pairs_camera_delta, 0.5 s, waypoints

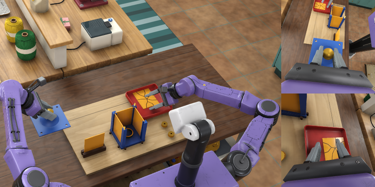R 45 36 2092, -78 33 52, -33 -94 10, 50. L -334 71 1731, 50 37 79, 44 68 -59, 33. Camera 1566, 10 -69 -71

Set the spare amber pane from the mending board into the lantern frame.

R: position x=-1 y=-47 z=-97 rotation rx=-8.0 ry=+1.5 rz=-3.3 | L: position x=+0 y=+0 z=-1 rotation rx=+0.1 ry=+0.0 rz=+0.0 grip=-18
